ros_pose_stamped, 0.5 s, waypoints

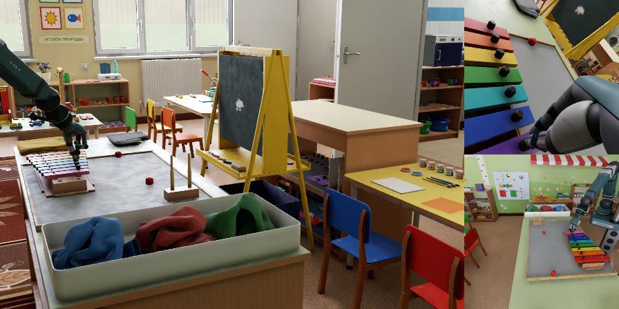R 204 548 106, -1 0 -100, 26 96 0, 0, tips 14 41 125, 17 52 126, 7 43 71. Base. Camera 1122 -930 534, -24 94 -25, 97 25 0
pose: {position: {x: 0.2037, y: 0.5484, z: 0.1064}, orientation: {x: -0.133, y: -0.991, z: 0.001, w: 0.005}}
gripper: {position: 0.0000}
thumb: {thumb_x: 0.0140, thumb_y: 0.0409, thumb_z: 0.1251}
index: {index_x: 0.0165, index_y: 0.0517, index_z: 0.1257}
middle: {middle_x: 0.0067, middle_y: 0.0434, middle_z: 0.0707}
base: {forward: 0.0000, left: 0.0000, turn_left: 0.000}

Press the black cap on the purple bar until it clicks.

pose: {position: {x: 0.2072, y: 0.5448, z: 0.1066}, orientation: {x: -0.136, y: -0.991, z: 0.001, w: 0.004}}
gripper: {position: 0.0002}
thumb: {thumb_x: 0.0149, thumb_y: 0.0443, thumb_z: 0.1236}
index: {index_x: 0.0165, index_y: 0.0487, index_z: 0.1247}
middle: {middle_x: 0.0067, middle_y: 0.0434, middle_z: 0.0717}
base: {forward: -0.0001, left: 0.0000, turn_left: 0.000}
